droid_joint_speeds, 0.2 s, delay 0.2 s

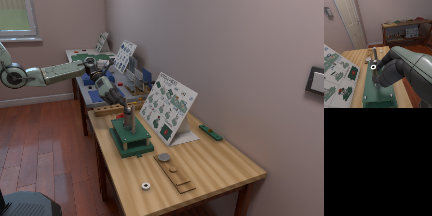R joints -35 16 82 -52 -83 130, 664 187 952, 66 9 -75, 15 -99 1, 8, tips 20 38 148, 21 75 151, 9 54 76, -13 51 67. Torso joints 765. Base. Camera 910 -867 1397, -4 91 -40, 100 6 3

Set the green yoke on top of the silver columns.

[0.03, -0.31, 0.92, 0.27, -0.07, -0.96, 0.75, -0.001, -0.022, 0.000, -0.004, 0.023, 0.001, -0.005, 0.001, 0.021, 0.000, -0.001, 0.017, 0.000, 0.000, 0.000, 0.00]
